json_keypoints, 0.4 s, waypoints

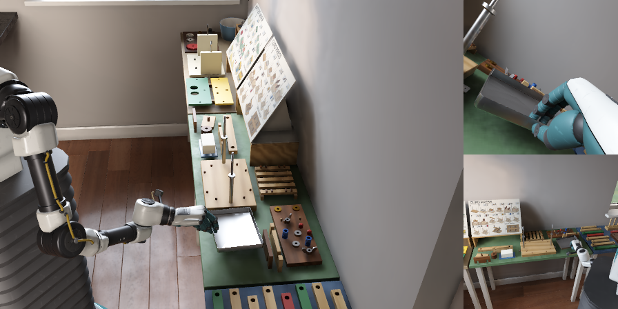R 368 -474 58, 37 -50 -78, 46 -63 62, 0, tips 13 42 124, 25 54 126, 5 57 127, -10 43 56, -22 41 51. Base. Camera -619 -1181 1195, 69 45 -57, 56 -83 3
{"arm": {"points": [324.4, -413.2, 151.5, 363.8, -467.3, 51.4, 373.0, -479.9, 63.9], "thumb": [13.5, 41.9, 123.6], "index": [24.6, 54.1, 125.9], "middle": [5.5, 56.8, 126.8], "ring": [-10.3, 42.9, 56.1], "little": [-22.1, 41.5, 50.8]}, "base": [0.0, 0.0, 0.000]}

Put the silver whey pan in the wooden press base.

{"arm": {"points": [322.4, -409.8, 150.8, 364.6, -467.6, 54.0, 373.4, -479.7, 67.2], "thumb": [17.6, 60.8, 115.7], "index": [21.2, 41.7, 120.8], "middle": [5.0, 42.3, 118.7], "ring": [-10.4, 43.1, 56.0], "little": [-21.6, 41.6, 51.1]}}
